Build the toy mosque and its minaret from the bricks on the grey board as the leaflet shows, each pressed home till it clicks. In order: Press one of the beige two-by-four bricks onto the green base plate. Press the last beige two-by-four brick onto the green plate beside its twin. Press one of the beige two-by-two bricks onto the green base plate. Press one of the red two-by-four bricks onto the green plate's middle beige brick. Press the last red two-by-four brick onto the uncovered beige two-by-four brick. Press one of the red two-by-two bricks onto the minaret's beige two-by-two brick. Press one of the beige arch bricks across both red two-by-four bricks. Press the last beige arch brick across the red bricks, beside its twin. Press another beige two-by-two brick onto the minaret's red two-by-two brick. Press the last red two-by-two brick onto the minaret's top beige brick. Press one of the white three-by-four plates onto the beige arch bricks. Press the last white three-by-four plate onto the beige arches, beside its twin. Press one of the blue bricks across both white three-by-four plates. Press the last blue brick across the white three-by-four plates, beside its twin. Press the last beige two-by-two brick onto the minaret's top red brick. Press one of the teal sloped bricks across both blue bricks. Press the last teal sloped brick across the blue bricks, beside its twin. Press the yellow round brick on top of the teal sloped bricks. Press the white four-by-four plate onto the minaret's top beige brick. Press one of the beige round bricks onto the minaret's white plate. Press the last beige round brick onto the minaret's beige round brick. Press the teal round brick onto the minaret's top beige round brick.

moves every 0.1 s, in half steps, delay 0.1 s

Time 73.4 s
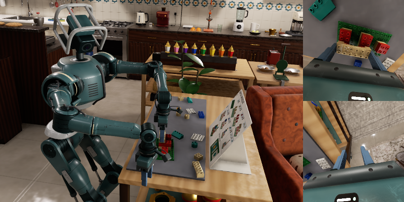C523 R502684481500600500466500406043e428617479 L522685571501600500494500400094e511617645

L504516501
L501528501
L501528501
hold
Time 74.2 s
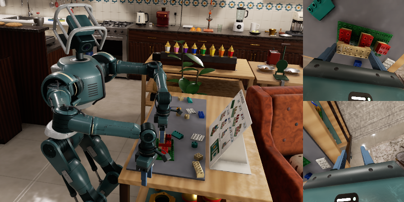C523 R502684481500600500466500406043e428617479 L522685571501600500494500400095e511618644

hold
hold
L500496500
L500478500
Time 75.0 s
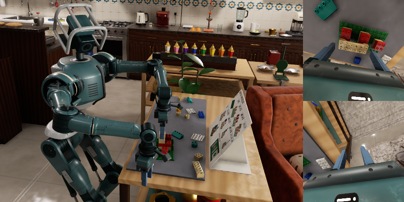C523 R502684481500600500466500406043e428617479 L522678571500600500494500400107e511615645

L500492500
hold
hold
B500500501
B500501508
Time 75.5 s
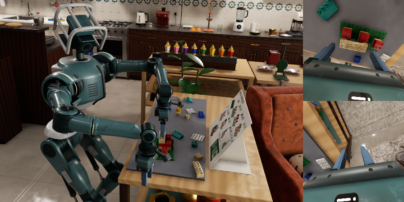C523 R502684481500600500466500406043e428617479 L522676571500600500494500400107e510612645

B500503521
B500504536
B500506550
B500507561
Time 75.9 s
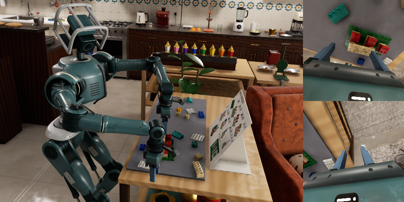C523 R512684490500600500473500404043e436617481 L525676581500600500501500400107e509612652

B500508568
B499508572
B499508572
B500507570
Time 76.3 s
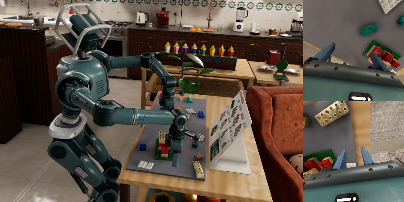C523 R535684517500600500493500400043e461617493 L529676610500600500522500402107e499612674

B500507562
B500506552
B500505541
B500503528
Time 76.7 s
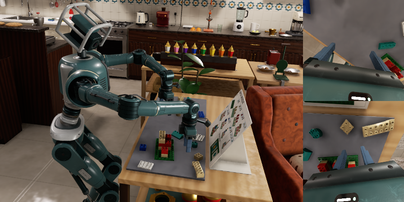C523 R550684545500600500511500401043e483617508 L528676634500600500539500408107e486612694

B500501512
hold
hold
hold
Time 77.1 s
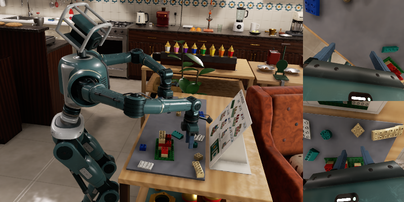C523 R553684550500600500514500401043e488617513 L527676638500600500542500409107e482612698

hold
hold
hold
R506498473500502500540
R513496441500502500540
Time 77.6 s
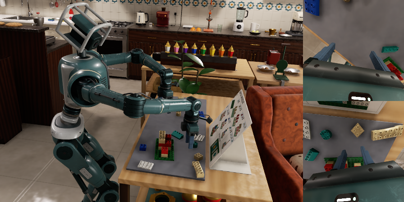C523 R553684550500600500514500401043e488617513 L527676638500600500542500409107e482612698

R518500419500504500540
R520508410500504500540
R520514410500504500540
R519516417500502500539
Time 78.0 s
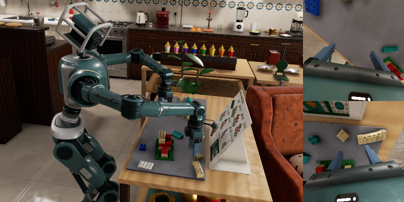C523 R556684534500600500512500401071e486618510 L527676639500600500542500409107e482612698

R514520437
R510522460499502499500
R505516480
hold
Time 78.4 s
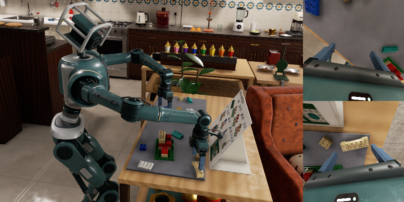C523 R559688521500600500511500401107e486620510 L527676639500600500542500409107e482612698

hold
hold
R504514504
R506528505
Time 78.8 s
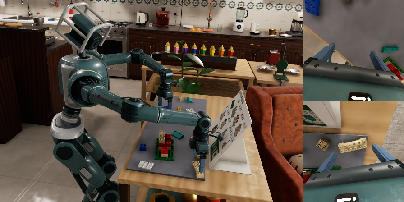C523 R560689520500600500510500401110e486621510 L527676639500600500542500409107e482612698

R504538504
R501538501
R500528500
R500514500
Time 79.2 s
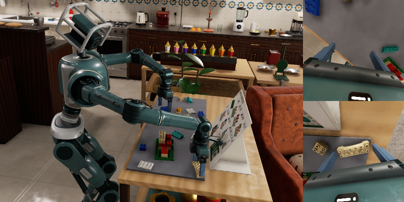C523 R560696521500600500510500401110e488624512 L527676639500600500542500409107e482612698

hold
R500502500
R500500500500500500474
hold
